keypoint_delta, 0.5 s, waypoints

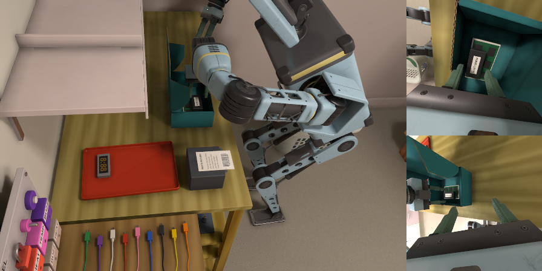R 65 770 1223, -32 81 -50, -31 41 86, 80. L 56 865 983, -1 100 0, -99 -1 -11, 49. Base. Camera 936, 7 74 66, 100 -9 0

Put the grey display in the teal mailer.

R500500500 L566447421479493514479504496 B500500500
